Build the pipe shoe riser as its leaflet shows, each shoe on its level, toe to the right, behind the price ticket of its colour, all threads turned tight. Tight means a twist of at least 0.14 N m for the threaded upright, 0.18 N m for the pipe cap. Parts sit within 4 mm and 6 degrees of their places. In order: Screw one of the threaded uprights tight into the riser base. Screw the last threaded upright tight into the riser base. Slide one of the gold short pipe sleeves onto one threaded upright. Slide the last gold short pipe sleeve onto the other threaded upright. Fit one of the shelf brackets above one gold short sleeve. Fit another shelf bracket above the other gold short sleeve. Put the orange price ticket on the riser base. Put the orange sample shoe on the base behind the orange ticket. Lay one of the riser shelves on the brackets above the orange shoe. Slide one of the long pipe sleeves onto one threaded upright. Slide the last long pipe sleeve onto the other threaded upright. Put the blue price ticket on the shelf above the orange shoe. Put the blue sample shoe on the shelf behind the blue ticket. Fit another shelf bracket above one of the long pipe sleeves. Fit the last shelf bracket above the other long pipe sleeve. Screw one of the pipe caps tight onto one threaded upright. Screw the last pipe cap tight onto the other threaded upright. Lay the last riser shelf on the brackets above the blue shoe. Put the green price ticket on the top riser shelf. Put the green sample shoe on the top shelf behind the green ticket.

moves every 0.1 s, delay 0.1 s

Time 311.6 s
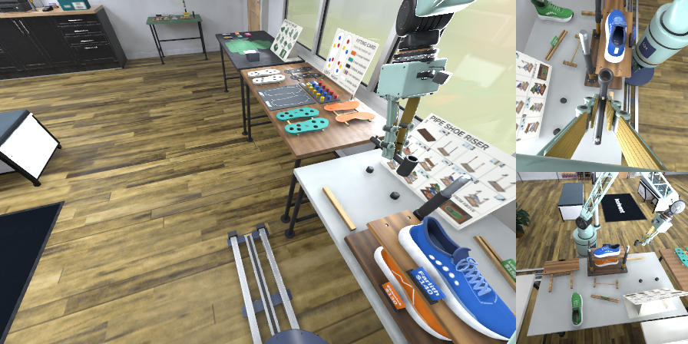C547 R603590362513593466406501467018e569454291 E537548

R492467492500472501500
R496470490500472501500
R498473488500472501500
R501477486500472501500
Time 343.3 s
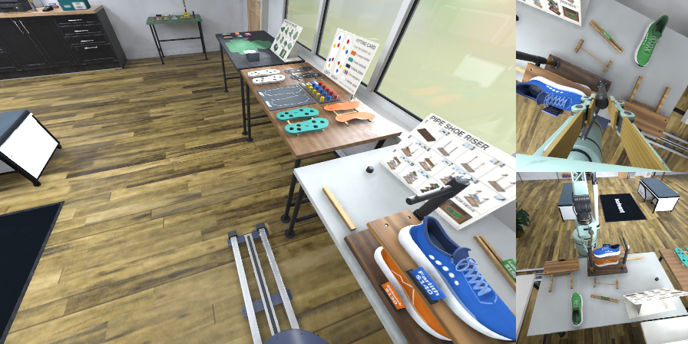C547 R655581253500600500556500417031e563432215 E537548

hold
hold
R499500500500491500500
R499500500500474500500
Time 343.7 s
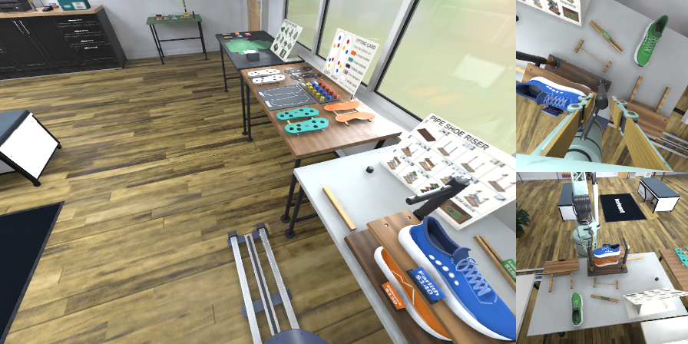C547 R655581253500600500556500417042e563432215 E537548

R500500500500462499500
R501500500500458499500
R500500500500457500500
R500500500500457500500
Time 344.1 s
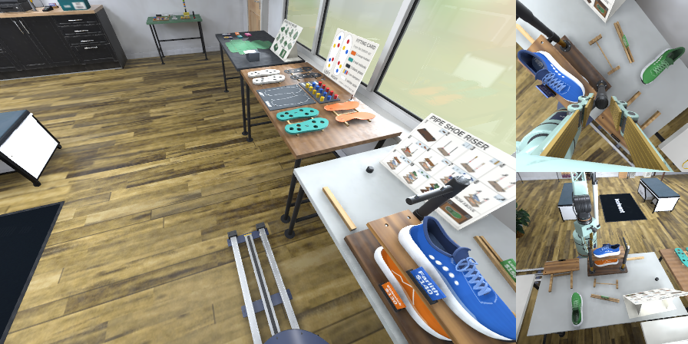C547 R655581253501600501588500452042e563432215 E537548

R500500500500458500500
R500500499500458500500
R500500500499458500500
R500500500499458499500
